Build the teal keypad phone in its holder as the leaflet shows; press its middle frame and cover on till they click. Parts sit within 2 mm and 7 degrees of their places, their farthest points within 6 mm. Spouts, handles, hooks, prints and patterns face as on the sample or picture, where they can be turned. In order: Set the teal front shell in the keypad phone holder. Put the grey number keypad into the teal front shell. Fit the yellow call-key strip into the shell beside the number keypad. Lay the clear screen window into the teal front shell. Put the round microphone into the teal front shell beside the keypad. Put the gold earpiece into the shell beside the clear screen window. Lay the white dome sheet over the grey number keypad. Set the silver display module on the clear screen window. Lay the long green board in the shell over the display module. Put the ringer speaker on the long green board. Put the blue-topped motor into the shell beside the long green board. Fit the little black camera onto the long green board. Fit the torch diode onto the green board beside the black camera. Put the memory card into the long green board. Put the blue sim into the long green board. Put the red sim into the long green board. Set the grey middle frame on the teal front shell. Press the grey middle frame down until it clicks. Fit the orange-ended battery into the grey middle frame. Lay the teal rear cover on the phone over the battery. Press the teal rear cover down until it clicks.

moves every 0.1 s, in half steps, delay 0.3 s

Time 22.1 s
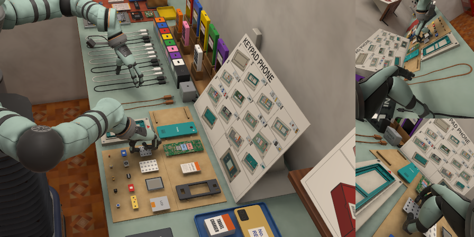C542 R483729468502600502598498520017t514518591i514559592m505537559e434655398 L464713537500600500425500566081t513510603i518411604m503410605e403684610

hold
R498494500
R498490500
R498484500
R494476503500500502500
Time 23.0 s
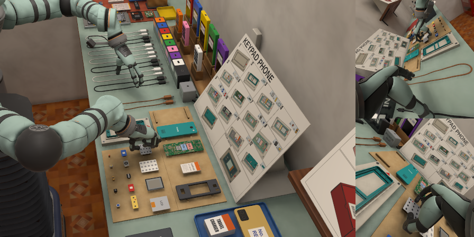C542 R482725468501600502598499520017t514518591i514559592m505537555e433652398 L465713537500600500425500566081t513510603i518411604m503410605e403684610

R425500561499500510500
R425506559499498510500e537494557
R440514547499498508500
R459518532499500508500
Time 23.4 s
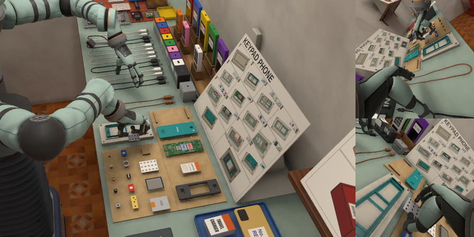C542 R470721478494600501598505520017t514518591i514559592m505537555e438650405 L464713537500600500425500566081t513510603i518411604m503410605e403684610

R479512516499500506500
hold
hold
hold
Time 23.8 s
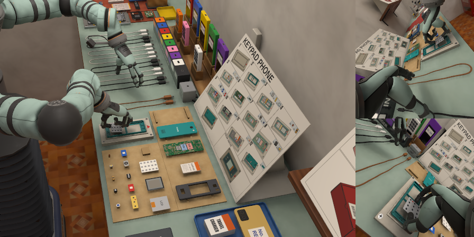C542 R458724487488599499597511520017t514518591i514559592m505537555e443650413 L464713537500600500425500566081t513510603i518411604m503410605e403683610

hold
R498498500
hold
hold
hold
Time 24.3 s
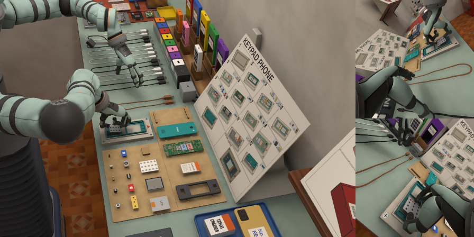C542 R458724487488599499597512520017t514518591i514559592m505537555e443650413 L464713537500600500425500566081t513510603i518411604m503410605e403683610

R498500500502500498500
R498504500502500496500
R498506498
R498506500
R498504500
hold
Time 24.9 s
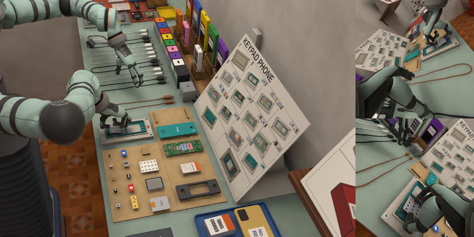C542 R458725487489599500597510520017t514518591i514559592m505537555e443651413 L464713537500600500425500566081t513510603i518411604m503410605e403683610

hold
R498498500
hold
hold
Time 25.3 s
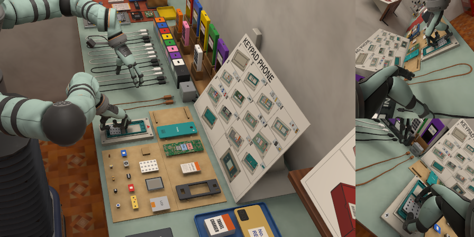C542 R458727487490599500597510520017t514518591i514559592m505537555e444651413 L464713537500600500425500566081t513510603i518411604m503410605e403683610

Rt500501500i500496499
Ri500499500
Rt500499500i500501500
Rt500498500i500502500
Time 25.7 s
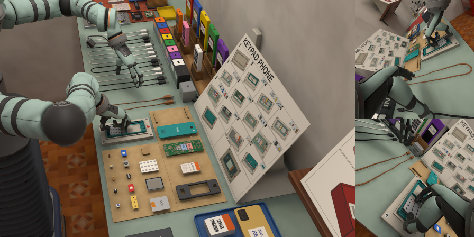C542 R459727487490599500597510520017t514518591i514559592m505537555e444652413 L464713537500600500425500566081t513510603i518411604m503410605e403683610

Ri500502500
Ri500502500m500500503
Rm500500505
Rm500500505
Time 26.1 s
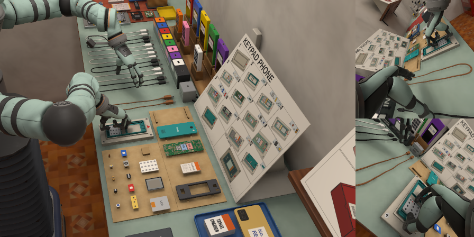C542 R459727487490599500597510520019t514517591i514560592m505537555e444652413 L464713537500600500425500566081t513510603i518411604m503410605e403683610

Rm500500504
R498492500i499500499
R498486500
R498482498
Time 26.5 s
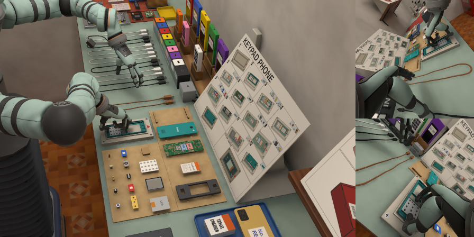C542 R459727487490599500597510520020t514516591i514562592m505536560e444652413 L464713537500600500425500566081t513510603i518411604m503410605e403683610

R498480496
R498482496
R500486496
hold
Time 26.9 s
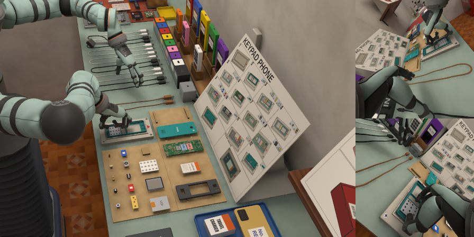C542 R459724487490599500597510520020t514516591i514562591m505536562e443650412 L464713537500600500425500566081t513510603i518411604m503410605e403683610

R498496498
hold
hold
R504488480500500498500t500504499i500498500
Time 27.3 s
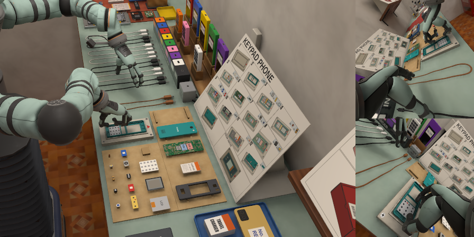C542 R459722486490599500597510520020t514516591i514562591m505536562e442649411 L464713537500600500425500566081t513510603i518411604m503410605e403683610

R510480457502500496500t500506499i500495500
R518484428501502494500t500505500
R526494407499502494500t500503500i500495500
R527498399499500494500i500496500
R527498399501500494500t500501500m500500501
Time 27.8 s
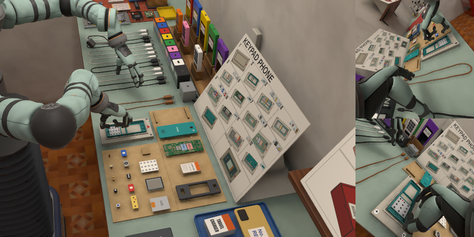C542 R461720480492600501598508520015t514520590i514559591m505536562e435649402 L464713537500600500425500566081t513510603i518411604m503410605e403683610

R527498401t500502500
R529496401499502494500t500499500i500499500
R529496401499502494500t500502499i500496499m500500498
R527496401499500494500t500499500i500499500m500501500
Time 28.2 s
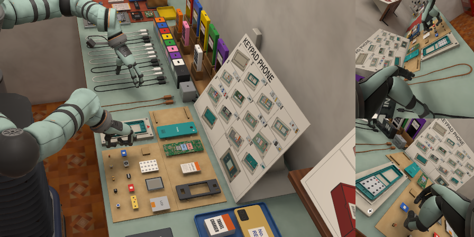C542 R467720458496600502598504520010t514522591i515555591m505536562e418650385 L464713537500600500425500566081t513510603i518411604m503410605e403683610

R527496401501500494500t500503499i500498499m500500499
R526500405501502494500t501501501i500502501m500500501
R520510426499502494500e475508490
R514516451
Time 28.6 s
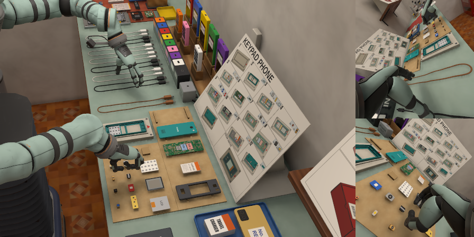C542 R474720435500600502598500520009t514523590i515553591m505537562e402651377 L464713537500600500425500566081t513510603i518411604m503410605e403683610

R506510475500500496500
hold
hold
R498496502
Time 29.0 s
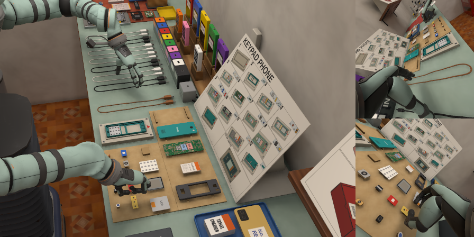C542 R479723421503600503598497519008t515524591i515554592m505536562e398652375 L465713537500600500425500566081t513510603i518411604m503410605e403684610

R498500502
R498508500
R498518500
R498518502
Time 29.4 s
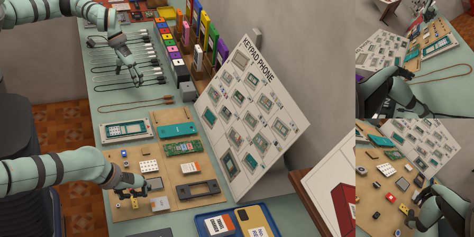C542 R479723420504600503598495519009t515524591i515554592m505536562e398652375 L464713537500600500425500566081t513510603i518411604m503410605e403684610

R496514502
R496508502
R498504502
hold
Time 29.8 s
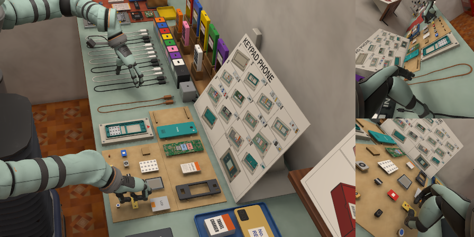C542 R479727420504600503598496519009t515524591i515554592m505536562e400652376 L465713537500600500425500566081t513510603i518411604m503410605e403684610

hold
hold
R496494500
R496492500
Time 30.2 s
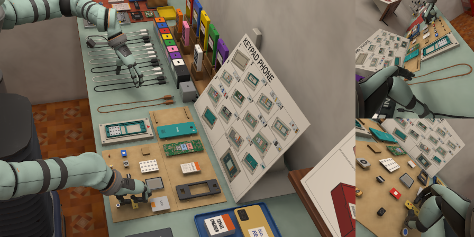C542 R479729420504600503598496519009t515524591i515554592m505536562e400652376 L465713537500600500425500566081t513510603i518411604m503410605e403684610

R498494500502500500500
R498498502
hold
hold
hold
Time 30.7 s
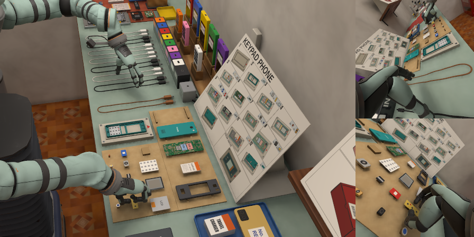C542 R479729420504600504598495519009t515524591i515554592m505536562e400652376 L464713537500600500425500566081t513510603i518411604m503410605e403684610

Rt499505500i500495500
hold
Ri501495500
Rt500502499i501494499
R498496500t500498499i500498499
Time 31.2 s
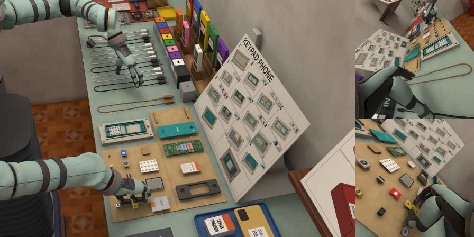C542 R479729420504600504598495519004t514527591i515551592m505536562e400652376 L464713537500600500425500566081t513510603i518411604m503410605e403684610

Rt500500498i500497498m500500498
Rt501501498m500500497
Rt501504498i501497498
Rm500500497
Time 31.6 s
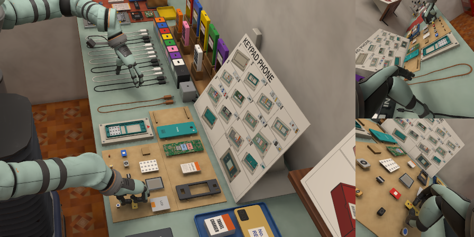C542 R479729420504600504598495519004t514526591i515549592m505536562e400652376 L465713537500600500425500566081t513510603i518411604m503410605e403684610

Rt500503499m500500497
Ri500497499
R498494502m500500498
R498492502
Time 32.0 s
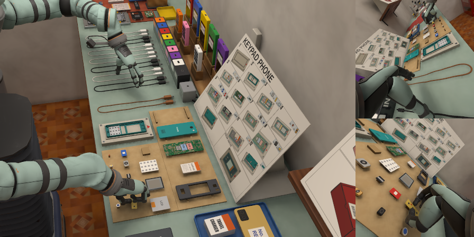C542 R479729420504600504598495519003t515527590i516549592m505536558e400652376 L464713537500600500425500566081t513510603i518411604m503410605e403684610

R498486500
R496478500
R495470512
R491460533
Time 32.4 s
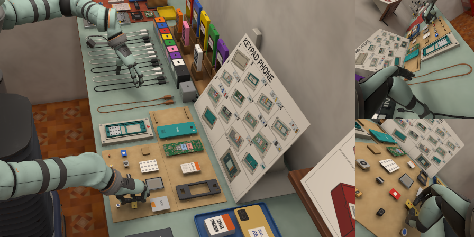C542 R479728420504600504598495519003t515527590i515549592m505536556e399652376 L465713537500600500425500566081t513510603i518411604m503410605e403684610

R487464559
R481480586
R479492600
R477496604
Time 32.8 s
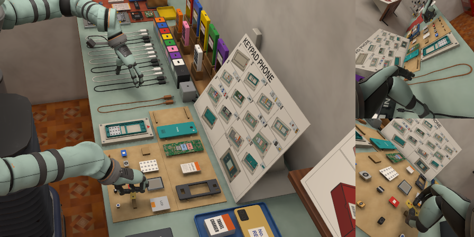C542 R477721427504600504598495519003t515527590i515549592m505536556e400651376 L464713537500600500425500566081t513510603i518411604m503410605e403684610

R477498604500500500500
R477498604e587494553
R477496604e590492568
R477494604e587494573
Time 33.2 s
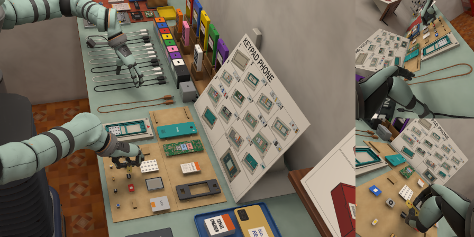C542 R473720450504600503598496518003t515527590i515549592m505536556e414651382 L465713537500600500425500566081t513510603i518411604m503410605e404684610

R475500605e586500587
R477506604e583504595
R480512590500500500500e568504590
R484520566e548514570
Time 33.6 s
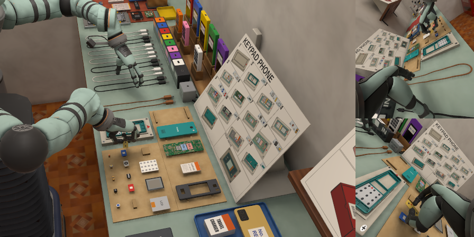C542 R468721473504600503598496518003t515527590i515549592m505536556e433650398 L464713537500600500425500566081t513510603i518411604m503410605e403684610

R491516539e528514546
R495504514e512508517
Re503502506
R498500498
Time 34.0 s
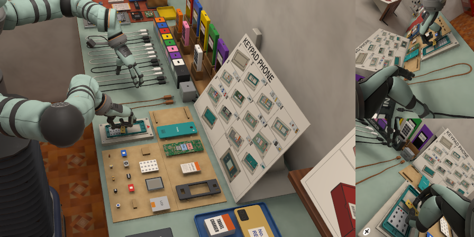C542 R465725488504600502598496518003t515527590i515549592m505536556e444651414 L465713537500600500425500566081t513510603i518411604m503410605e404684610

hold
hold
Rt500503500i501496498m500501500
hold
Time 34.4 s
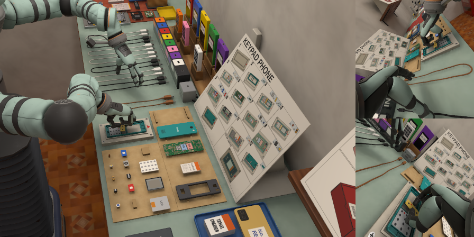C542 R465725489504600503598496518003t515527590i515549592m505536556e444651414 L464713537500600500425500566081t513510603i518411604m503410605e403684610

R500496498
hold
R498496498
hold
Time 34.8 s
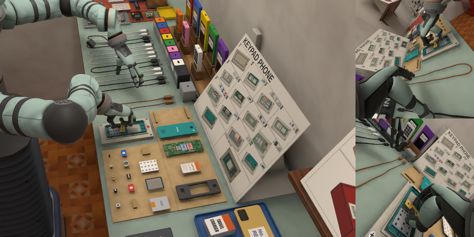C542 R465725488504600503598496519004t515526591i516548592m505537556e444651414 L464713537500600500425500566081t513510603i518411604m503410605e403684610

hold
hold
hold
hold
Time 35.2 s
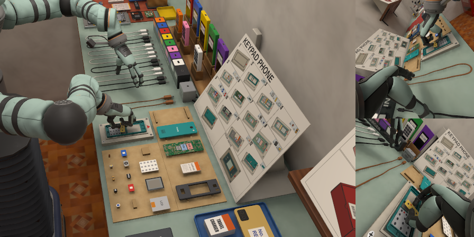C542 R465725488504600503598496518004t515526591i516548592m505537556e444651414 L464713537500600500425500566081t513510603i518411604m503410605e403684610

R498498502496492504500
R500500502495486507500
R500500502495484508500
R500500502493484509500
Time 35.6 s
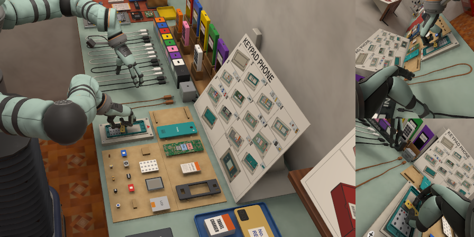C542 R465725488502600502598497521004t515526591i516548592m505537556e444651414 L464713537500600500425500566081t513510603i518411604m503410605e403684610

R500500502496490504500
R498502500
R498504500
Rt500504498i500497499
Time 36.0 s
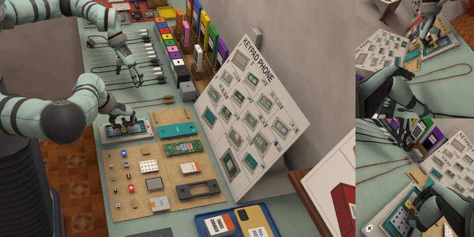C542 R465726489497600498595503531004t515526591i516548592m505537556e443651413 L464713537500600500425500566081t513510603i518411604m503410605e403684610

hold
Rt500501500i500500501m500499506
Rt500503501i500498501
Rt500503501
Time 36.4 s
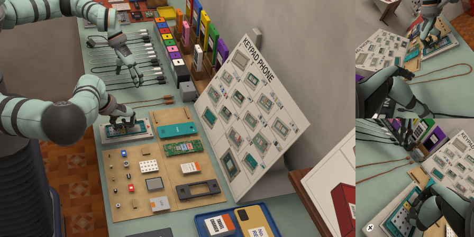C542 R466727489497600498595503531000t515530590i516545590m505537556e444651413 L464713537500600500425500566081t513510603i518411604m503410605e403684610

Rt500500501i500502501
Rt500497500i499506500
Ri499506500
hold
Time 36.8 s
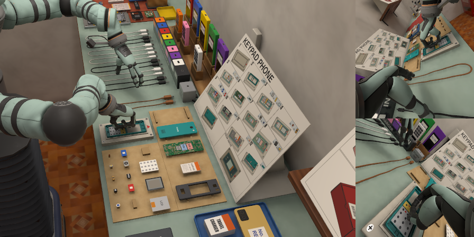C542 R466727489497600498595503531000t515532591i516544592m505536562e444651413 L464713537500600500425500566081t513510603i518411604m503410605e403684610

hold
hold
hold
R498494500
R498488500
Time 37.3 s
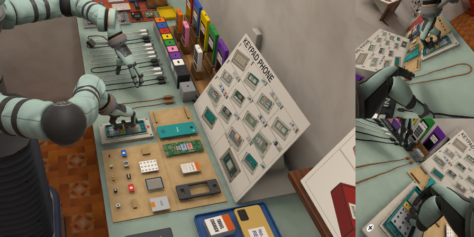C542 R466727489497600498595503531001t515529591i515550592m505536562e444651413 L464713537500600500425500566081t513510603i518411604m503410605e403684610

R498484498
R498480498
R500480496
R499484494
hold
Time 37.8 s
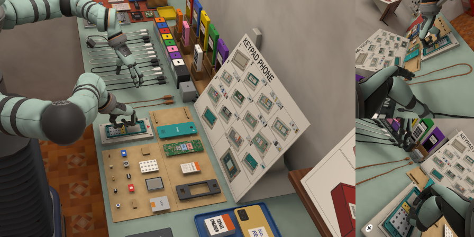C542 R466724489497600498595503531001t515529591i515550592m505536562e443650413 L464713537500600500425500566081t513510603i518411604m503410605e403684610

hold
R498496500
hold
R500498500
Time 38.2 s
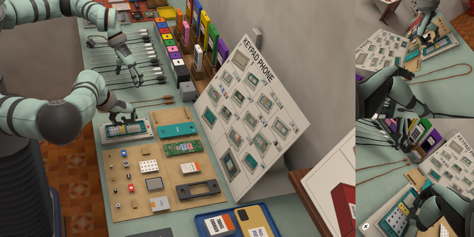C542 R466722488497600498595503531001t515529591i515550592m505536562e442649412 L464713537500600500425500566081t513510603i518411604m503410605e403684610

R502506504502500498500
R505512506504500496500
R507512507503500494500
R505510506503500494500
R502504502
hold
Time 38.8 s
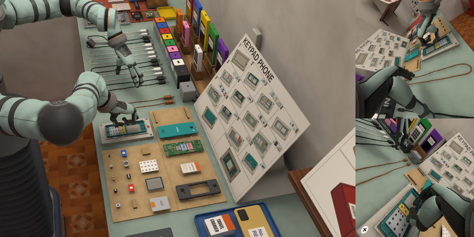C542 R467724489499600500595501531001t515529591i515550592m505536562e443651412 L464713537500600500425500566081t513510603i518411604m503410605e403684610

R498498500
hold
hold
R498502500
R498506500
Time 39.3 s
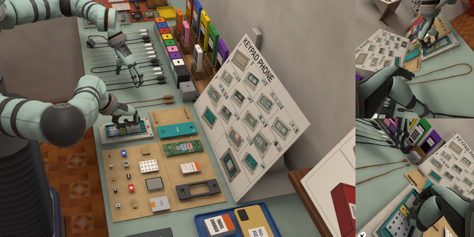C542 R468726489501600501595498531001t515529591i515550592m505536562e443652413 L464713537500600500425500566081t513510603i518411604m503410605e403684610

R498506500
R498504500
hold
hold
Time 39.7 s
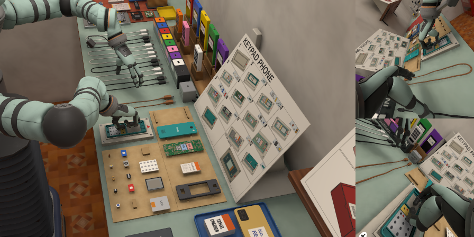C542 R468727489501600501595499531001t515529591i515550592m505536562e444653413 L464713537500600500425500566081t513510603i518411604m503410605e403684610

R500496500
hold
R502498500
R502498502
R502496502
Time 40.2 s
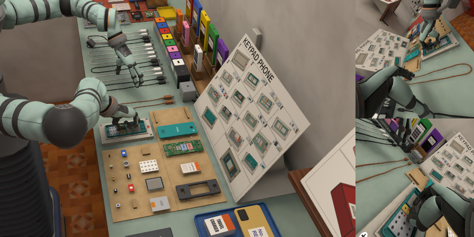C542 R468728489501600501595499531001t515529591i515550592m505536562e444653413 L464713537500600500425500566081t513510603i518411604m503410605e403684610

hold
R502498500
R504498502
Rt500503499
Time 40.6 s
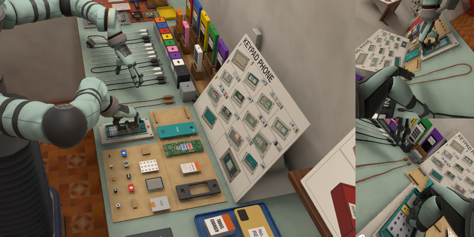C542 R469727490501600501595499531003t515527591i515550592m505536562e444653413 L464713537500600500425500566081t513510603i518411604m503410605e403684610

Rt500504498
R500494500t500505498
R500488498t500506498
R503478492t500507498
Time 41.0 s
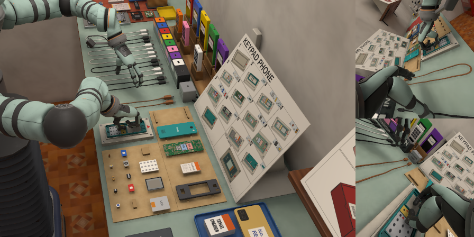C542 R469727490501600501595499531005t515526591i515550592m505536562e444653413 L464713537500600500425500566081t513510603i518411604m503410605e403684610

R505472486t500507497
R503480488t500508497
Rt500505498
Rt500499500
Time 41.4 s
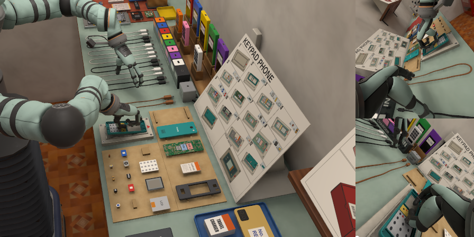C542 R470724488501600501595498531003t515528591i515550592m505536562e442651411 L464713537500600500425500566081t513510603i518411604m503410605e403684610

R498496500t500497501
Rt500497501
Rt500498501
hold
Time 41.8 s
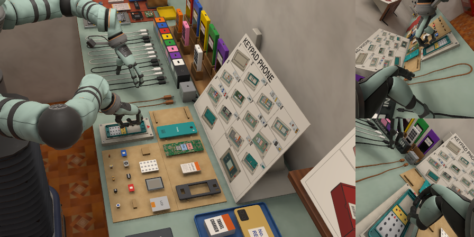C542 R470723488501600501595499531000t515531589i515550592m505536562e442651410 L465713537500600500425500566081t513510603i518411604m503410605e403684610

hold
R496498500
hold
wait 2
R506484481500502502500t500494500i500505500
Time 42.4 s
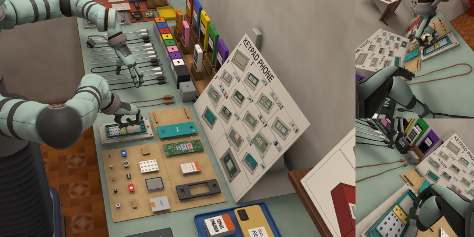C542 R470723488501600501595499531001t515529590i515550592m505536562e442651410 L464713537500600500425500566081t513510603i518411604m503410605e403684610

R514474459502504502500t499489501i499511500
R524480434502506500500t498484501i498516500
R532492413t498485501i498515500
R536498406500504502500
R536498406502506502500
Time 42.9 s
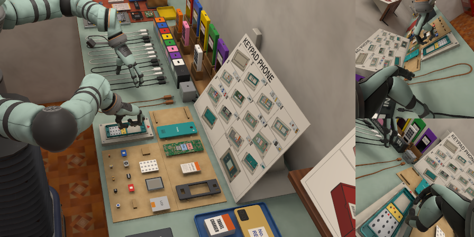C542 R472720482501600502596499529012t514522591i515557592m505536562e436650402 L464713537500600500425500566081t513510603i518411604m503410605e403684610

R536496408502506500500t500498499
R536496408500504500500t499499500
R536498406500504500500t500499500
R534502411502506500500t500499500
